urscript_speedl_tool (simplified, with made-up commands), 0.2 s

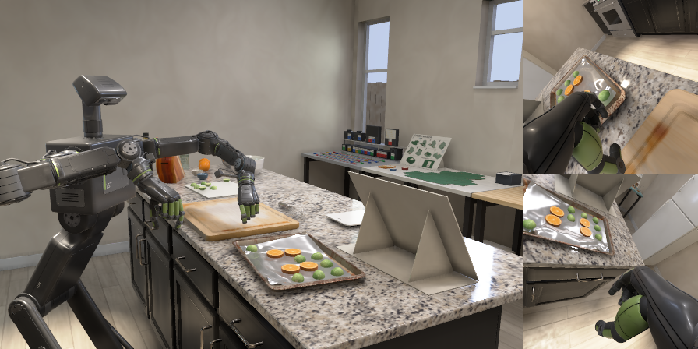R -262 364 1211, -1 100 0, 97 0 -24, 30, tips 15 15 125, 15 78 125, 7 44 74, -9 41 66, -21 39 60. L -65 473 1594, 1 100 -1, -11 1 99, 29, tips 16 -16 107, 16 -77 107, 6 -43 74, -10 -40 66, -21 -39 59. Base. Camera 534, 0 18 98, 100 0 0

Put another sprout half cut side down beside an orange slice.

right: speedl(in_tool([-0.003, 0.000, 0.001, 0.00, 0.00, 0.00]), a=5)
right: rq_move(175)
right: set_thumb([0.000, 0.000, 0.000])
right: set_index([0.000, 0.000, 0.000])
right: set_middle([0.000, 0.000, 0.000])
right: set_ring([0.000, 0.000, 0.000])
right: set_little([0.000, 0.000, 0.000])
left: speedl(in_tool([0.026, 0.236, 0.002, -0.05, -0.02, -0.69]), a=5)
left: rq_move(178)
left: set_thumb([0.000, 0.000, 0.000])
left: set_index([0.000, 0.000, 0.000])
left: set_middle([0.000, 0.000, 0.000])
left: set_ring([0.000, 0.000, 0.000])
left: set_little([0.000, 0.000, 0.000])
set_base([0.000, 0.000, 0.00])
